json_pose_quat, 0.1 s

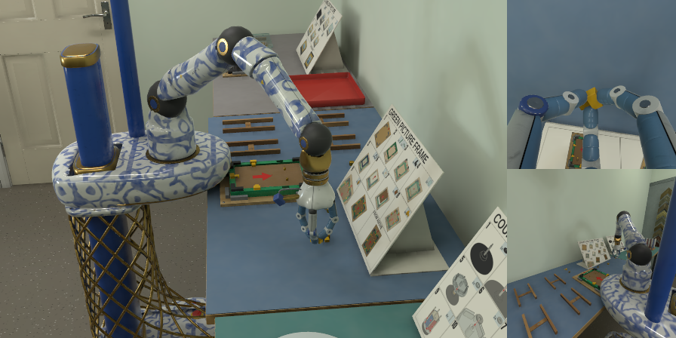R 419 -436 76, 0 -2 -100, 33 94 -2, 12, tips 0 -14 145, 13 8 146, -12 6 145. Base. Camera 217 -1694 901, 4 89 -45, 100 -7 -4
{"arm": {"position": [0.419, -0.436, 0.076], "rotation": [0.004, 0.167, 0.986, -0.009], "gripper": 0.012, "thumb": [0.000, -0.014, 0.145], "index": [0.013, 0.008, 0.146], "middle": [-0.012, 0.006, 0.145]}, "base": [0.000, 0.000, 0.000]}

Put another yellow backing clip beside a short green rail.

{"arm": {"position": [0.424, -0.381, 0.076], "rotation": [0.004, 0.311, 0.951, -0.005], "gripper": 0.000, "thumb": [0.000, 0.004, 0.135], "index": [-0.013, -0.007, 0.128], "middle": [0.012, -0.004, 0.129]}}
